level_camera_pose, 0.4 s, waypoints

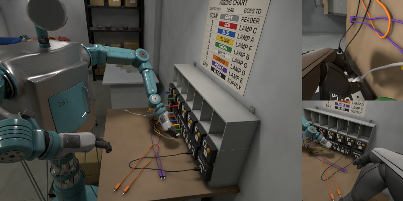R -180 397 430, -6 85 52, 97 -8 24, 96, tips 15 -12 123, 21 106 124, 4 106 125. L 155 631 820, 67 74 2, -4 1 100, 2, tips 16 -35 124, 16 -58 125, 7 -45 62. Base. Camera 692, 1 46 89, 100 -3 0
R455599357494585552597492524096t500500500i500500500m500500500 L539658455567574502496501600002t500500500i500500500m500500500 B500500500

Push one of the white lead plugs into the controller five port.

L539658457566575510485500599000t500494499i500508497m500500501
